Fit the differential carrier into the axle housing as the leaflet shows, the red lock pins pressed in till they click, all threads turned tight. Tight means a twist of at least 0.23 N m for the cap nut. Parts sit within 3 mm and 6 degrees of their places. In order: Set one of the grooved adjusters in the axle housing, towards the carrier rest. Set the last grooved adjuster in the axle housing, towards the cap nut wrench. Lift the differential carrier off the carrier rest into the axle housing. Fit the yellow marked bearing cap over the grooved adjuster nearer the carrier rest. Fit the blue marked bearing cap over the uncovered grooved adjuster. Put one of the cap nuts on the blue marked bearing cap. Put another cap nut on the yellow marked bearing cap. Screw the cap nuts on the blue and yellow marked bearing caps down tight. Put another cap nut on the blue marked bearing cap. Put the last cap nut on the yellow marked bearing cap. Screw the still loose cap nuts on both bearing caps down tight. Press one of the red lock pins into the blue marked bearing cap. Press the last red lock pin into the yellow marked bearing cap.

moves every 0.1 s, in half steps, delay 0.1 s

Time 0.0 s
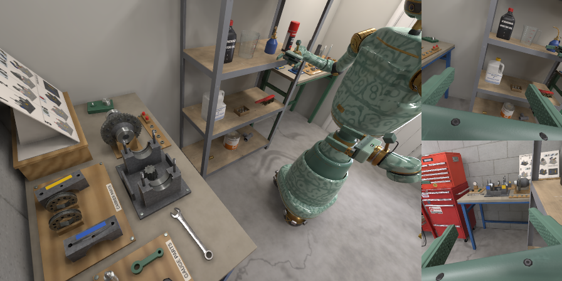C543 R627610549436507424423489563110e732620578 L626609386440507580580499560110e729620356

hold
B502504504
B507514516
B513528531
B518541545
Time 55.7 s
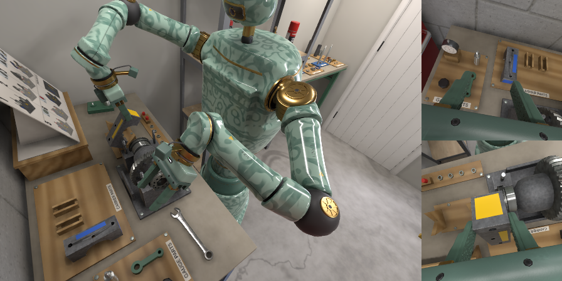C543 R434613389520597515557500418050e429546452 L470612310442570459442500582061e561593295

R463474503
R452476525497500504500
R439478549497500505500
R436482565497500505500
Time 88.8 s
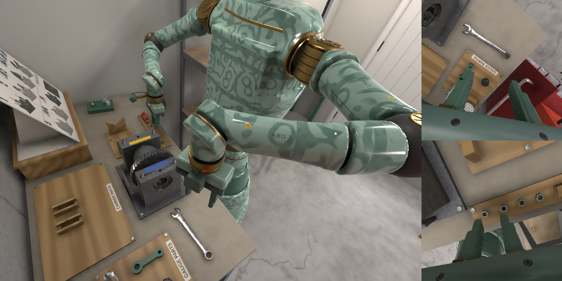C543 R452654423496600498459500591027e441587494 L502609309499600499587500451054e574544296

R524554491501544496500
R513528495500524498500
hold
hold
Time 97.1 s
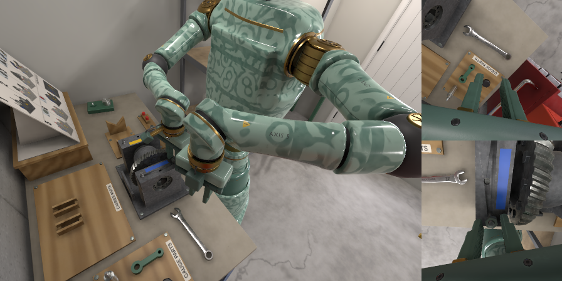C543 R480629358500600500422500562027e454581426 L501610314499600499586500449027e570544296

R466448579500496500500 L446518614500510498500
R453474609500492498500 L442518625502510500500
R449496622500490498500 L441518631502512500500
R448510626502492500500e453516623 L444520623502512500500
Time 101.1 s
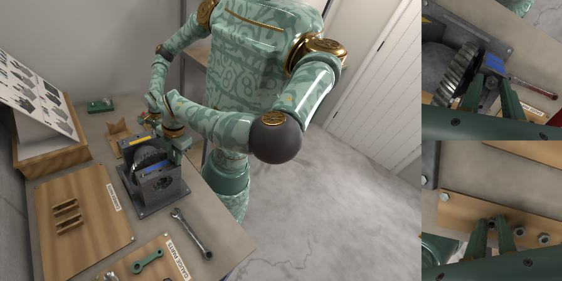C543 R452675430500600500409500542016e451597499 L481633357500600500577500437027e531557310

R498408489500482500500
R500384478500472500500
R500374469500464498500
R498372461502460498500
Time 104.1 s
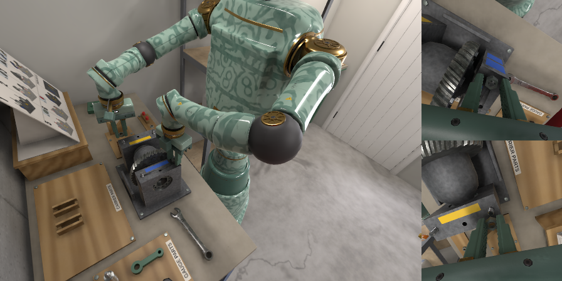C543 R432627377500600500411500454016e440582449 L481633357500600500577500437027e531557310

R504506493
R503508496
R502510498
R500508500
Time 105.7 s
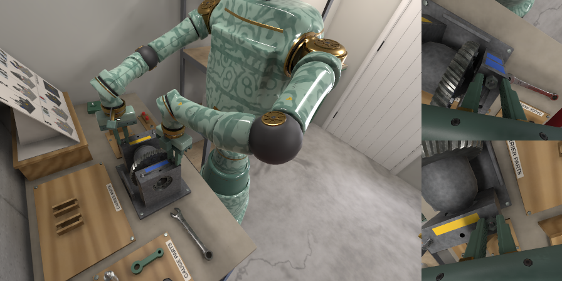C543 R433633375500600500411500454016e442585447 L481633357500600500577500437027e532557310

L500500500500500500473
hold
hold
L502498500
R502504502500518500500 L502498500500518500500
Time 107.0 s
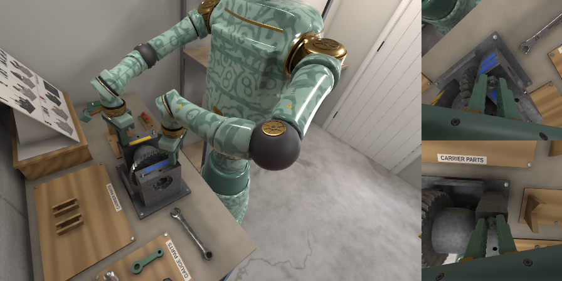C543 R433633375500600499437500578016e440582448 L481633358500600500452500412016e533564310

R502504502502622498500 L502500498500620500500
R502504502500622500500 L502500498502620500500
R502504502500622500500 L502500498502620500500
R502504502500622498500 L502500498500620500500
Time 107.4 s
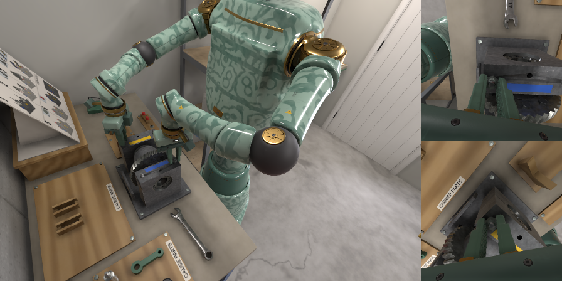C543 R433634376500600500519501598016e439580448 L481633358500600500402500479016e534567310

R502504502500622498500 L502500498500622500500
R502504502500622498500 L502500498500622500500
R502504502500622498500 L502500498500622502500
R502504502500622498500 L502500498502620502500
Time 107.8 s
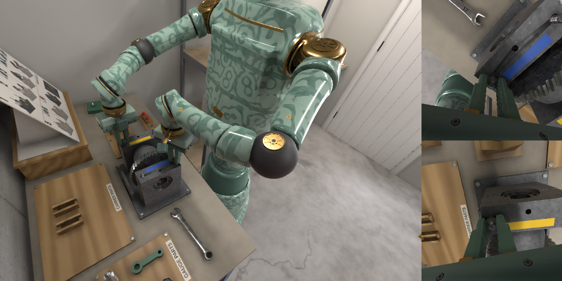C543 R433634376500600500582501558016e438579448 L481633358501600500415501553016e535569311

R502504502500622498500 L502500498502620500500
R502504502500622498500 L502500498500620500500e507522504
R502504502500622498500 L502500498500622500500
R502504500500622498500 L502500500500622500500
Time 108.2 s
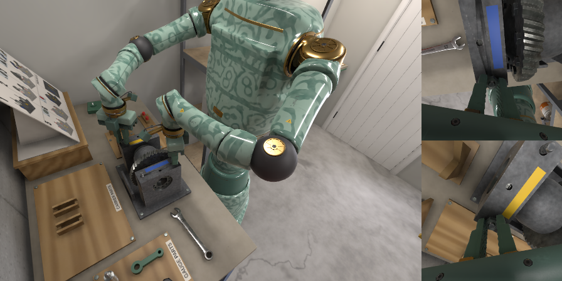C543 R433634376499600500593500464016e437576448 L481633358500600500497500600016e537574312

R502504500500622498500 L502500500502620500500
R502502500500622498500 L502500500502620500500
R502502500500622498500e500496502 L502500500502620500500
R502502500500604498500 L502500500502604500500
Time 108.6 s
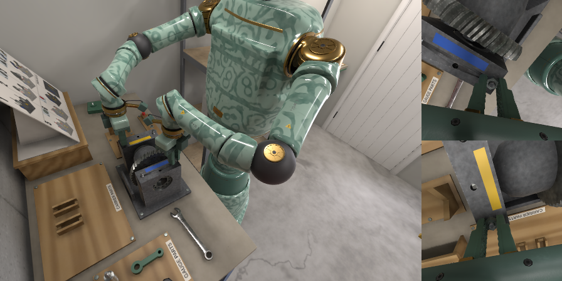C543 R433634376499600500532500405016e436573448 L480633357500600500575501566016e537577312

R502502500500560498500 L502500500502558500500
L502500500500518500500
hold
hold
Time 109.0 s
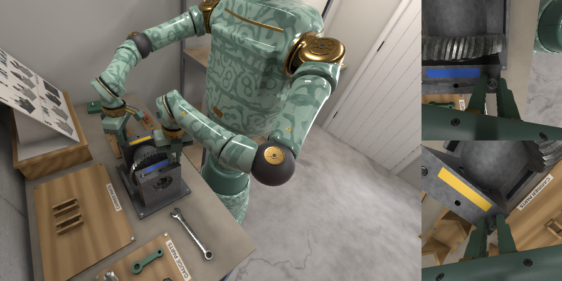C543 R433634376500600500496500400016e436573448 L480633357499600500594501535016e538578313

R500500500500500500500
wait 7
R500500500500500500511 L502500500500500500511
hold
hold
R502498500
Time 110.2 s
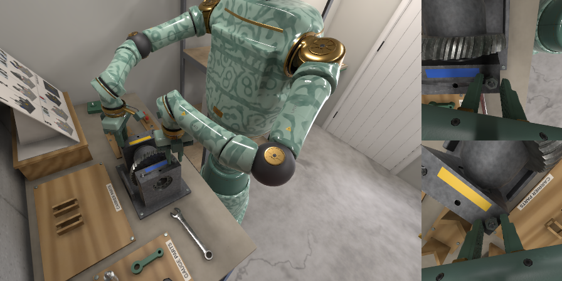C543 R433634376500600501496501400027e436573448 L481633357500600500594501535027e538578313

R502498500500494500500 L500498500500494500500
R502500500498456500500 L502498500500456500500
R502502502498412500500 L502500500500410500500
R502502502500388500500 L500500500500386500500
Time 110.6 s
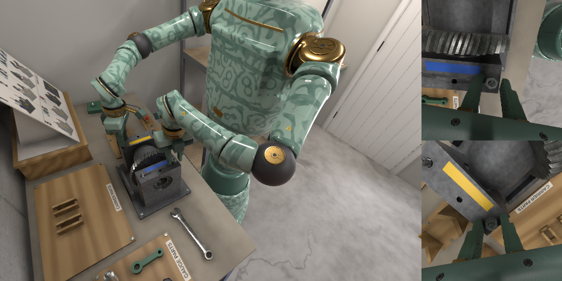C543 R433634376500600500527500404027e436574448 L481633357499600500578501563027e538577312

R502502502500380500500 L500498500500380500500
R500500500500380500500 L500498500500380498500
R500498502500380502500 L500498502500380498500
R500498502500380502500 L500500502498380500500
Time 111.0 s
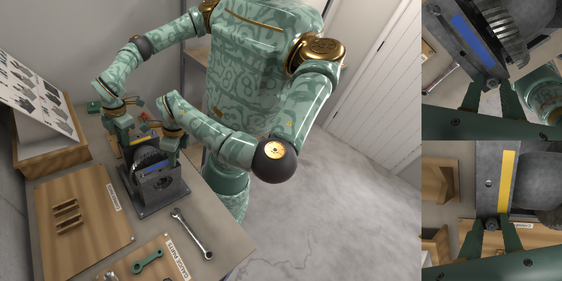C543 R433634376500600500591500458027e437576448 L481633357500600500503500600027e536573311

R500500502500378502500 L502500500498380500500
R502500500500380500500 L502498500500380500500
R502498500500380500500 L502498500500378500500e496488497
R500498500500380500500 L500498500500380500500
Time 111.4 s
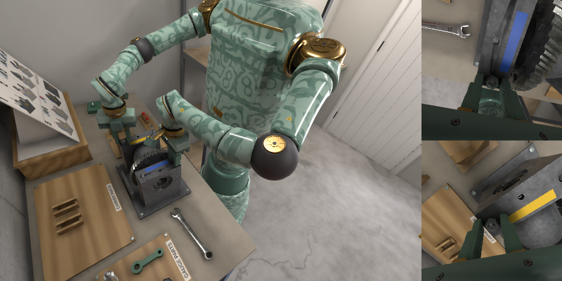C543 R433634376500600500595500532027e438578448 L481633357500600500433500574027e536570311

R500498500500380502500 L500500502500380498500
R500500500500380502500 L500500500500380498500
R500500500500380500500 L500498500500380500500
R500500500500378500500 L502498500498380500500
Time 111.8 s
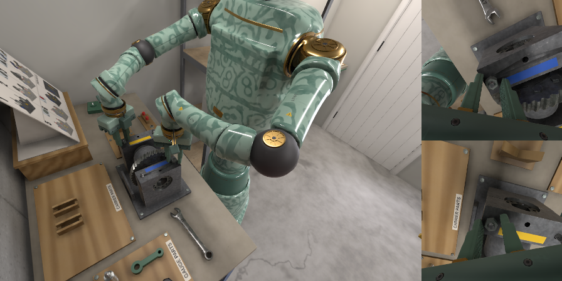C543 R433634376500600500526500597027e439580448 L481633357500600500401500485027e534566310

R502498500498380502500 L502498500498380498500
R502498500498380502500e508516500 L500500502500380498500
R500498500500380500500 L500500500500380500500
R500500500500380500500 L500500500500378500500e498490500
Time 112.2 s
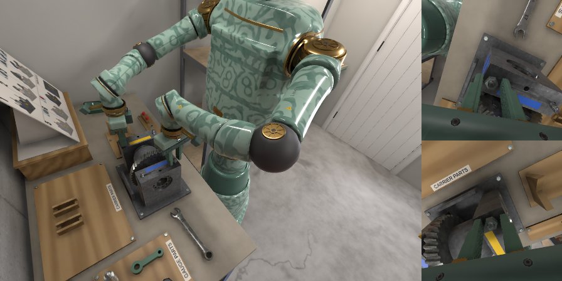C543 R433634376500600500442500582027e441583448 L481633358500600500447500415027e533563310

R500500500500380502500 L500498500500378500500
R502500500500378502500 L500498502500380500500
R502500500500378500500 L502498502500380500500
R502498500500380500500 L500498500500380500500
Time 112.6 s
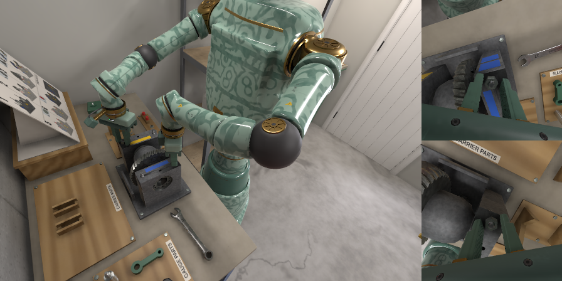C543 R433634376500600500402500519027e441584447 L481633358500600500521500402027e533561310

R502498500500386500500 L502500500500384498500
R502498500498422500500 L500500500500422498500
L500500502500468500500
R500500502500494500500 L500498502
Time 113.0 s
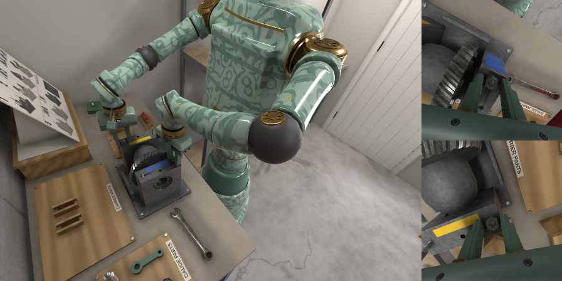C543 R433634376500600500411500454027e442585447 L481633357500600500578500437027e531557310

L502498500
hold
R500498500500502500473 L500500500500502500473
hold
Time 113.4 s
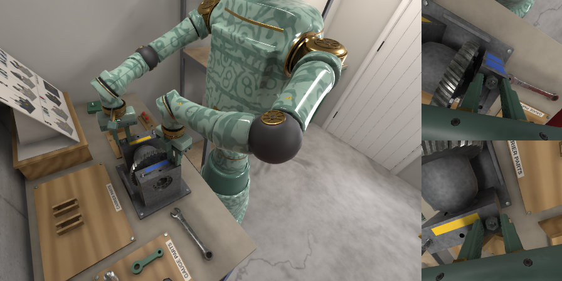C543 R433634376500600500411500454027e442585447 L481633357500600500577500437027e531557310

L502498500500500500500
L502498500
R502498500500504500500 L502498500500504500500
R502498500500544500500 L502498500500544500500
R502498500500590500500 L502498500500590500500
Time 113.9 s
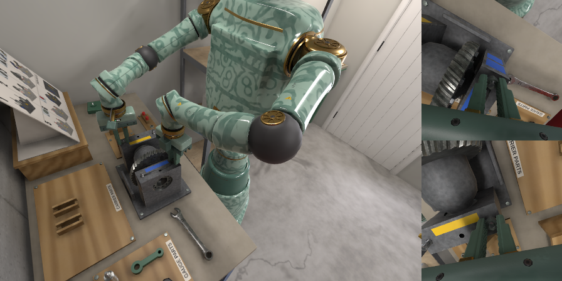C543 R433634376500600500409500458016e442584447 L481633357500600500575500433016e531558310

R502498500500614500500 L502498500500614500500
R500498500500618500500 L502498500500618500500
R500498500500620500500e498498500 L502498500500620500500
R500498500500620500500 L502500500502622500500
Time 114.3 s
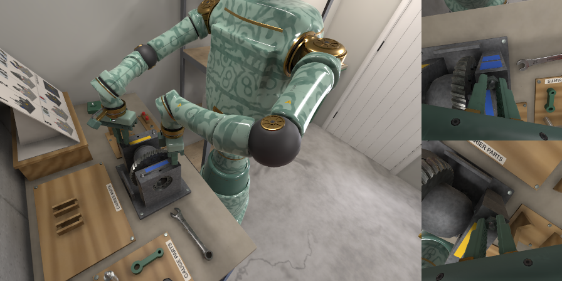C543 R433634376500600500407500537016e441583448 L480633358500600500503500400016e532561310

R500498500500620500500 L502500500502622500500
R500498502500622500500 L502500498502620500500
R500498502500622498500 L502500498500620500500e510522500
R500498502500620498500 L502500498500620502500
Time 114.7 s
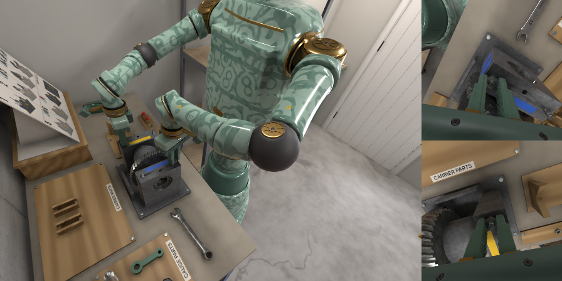C543 R433634376500600500458500591016e440582448 L480633358501600500433501426016e533563310

R500498502500620500500 L502500498500620500500
R500498502500620500500 L502500498500620500500
R499498504500622498500 L502500498500620502500
R499498504500622498500 L502500498500620502500
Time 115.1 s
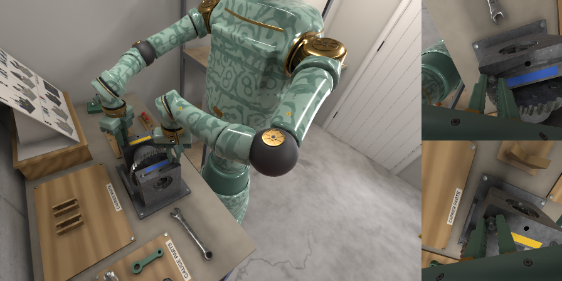C543 R433634375500600500542500591016e439580448 L481633358501600500400501504016e534567311

R499498504502620498500 L502500498500620500500
R501498504502620500500 L502500498500620500500
R501498504502620500500 L502500498502620500500
R501498504502620498500 L502500498502620500500
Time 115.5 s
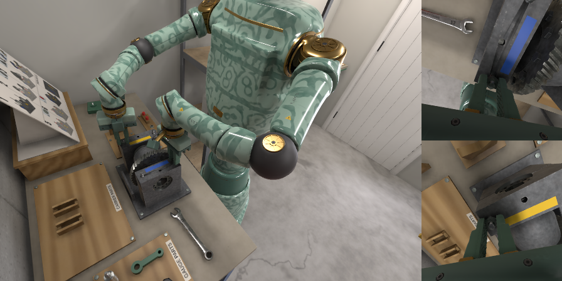C543 R433634375500600499599500514016e438577448 L481633358500600500448501585016e536571311

R501498504500620498500e496496499 L500500498502620502500e509524504
R504498503500620498500 L500500498500620502500
R504498503500620498500 L500500500500620502500
R504498503500620498500 L502500500502620502500
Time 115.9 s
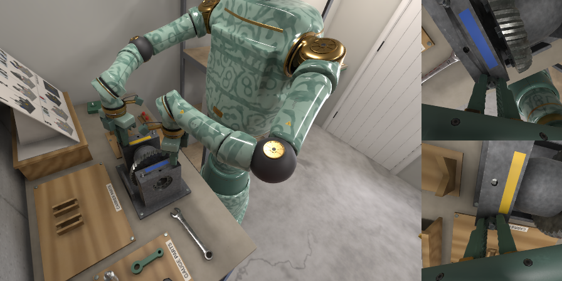C543 R433634375499600500575500434016e437576448 L481633358500600499532500595016e537575312

R504498503500620498500 L502500500502620500500
R504498503500616498500 L502500500502616500500
R504498501500578498500 L502500500500578500500
L502500500500532500500
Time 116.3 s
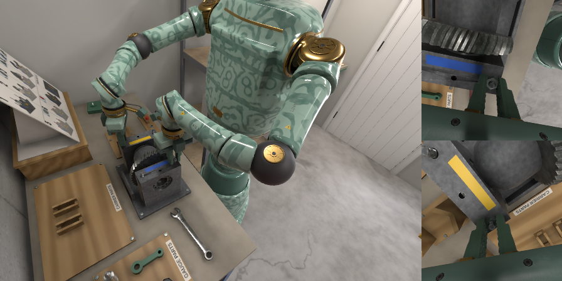C543 R433634376499600500501500400016e436573448 L480633357500600500591500541016e538577313

R504498501
R504498501500500498500
hold
R504498501500500498511 L502500500500500500511
hold
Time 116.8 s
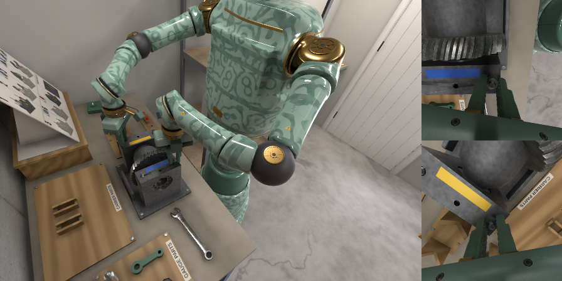C543 R433634376499600500495500400016e436573448 L480633357500600500594500535016e538577313

hold
hold
R500500502500494500500 L500498502500494500500
R500500502500456500500 L500498502500456500500
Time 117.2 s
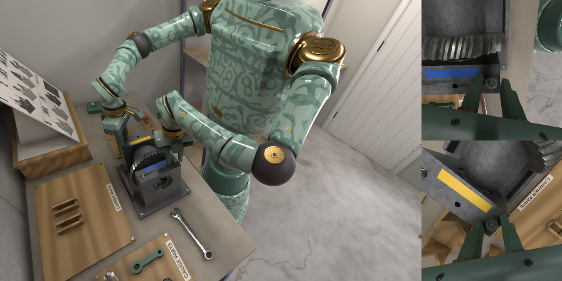C543 R433634376500600500496500400027e436573448 L481633357500600500594500535027e538577313

R502498502500410500500 L500498500500410500500
R502498500498384500500 L502500500500384500500
R502500500498380500500 L502500500500380500500e496490497
R500500502500380502500 L500498500498380500500
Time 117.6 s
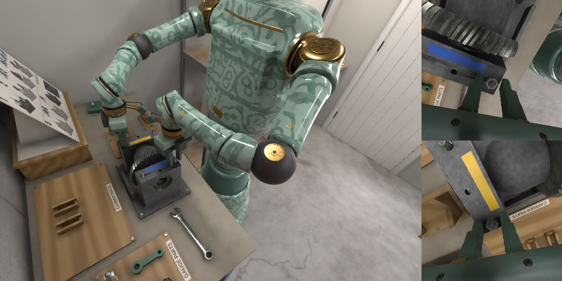C543 R433634376500600500556500417027e437575448 L481634358500600500554500584027e537575312

R500500500500380502500 L500498500498380500500
R500500500500380500500 L500498500500380500500
R500500502500380500500 L502500500500380500500
R500498500500380502500 L500498500500380500500
